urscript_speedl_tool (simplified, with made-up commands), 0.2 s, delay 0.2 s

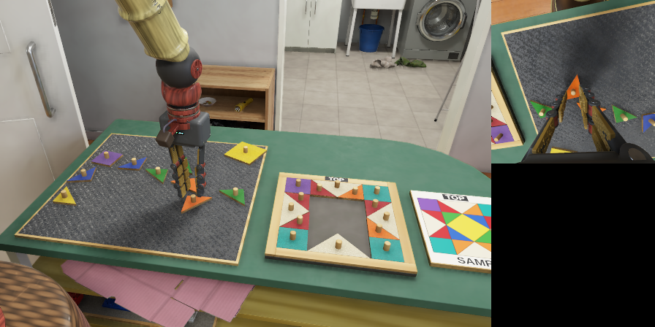R -125 521 704, 0 100 0, -95 0 30, 26. Camera 1430, -1 55 84, 100 1 0

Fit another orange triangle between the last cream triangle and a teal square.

speedl(in_tool([-0.002, -0.001, 0.020, 0.00, 0.00, 0.00]), a=5)
rq_move(204)
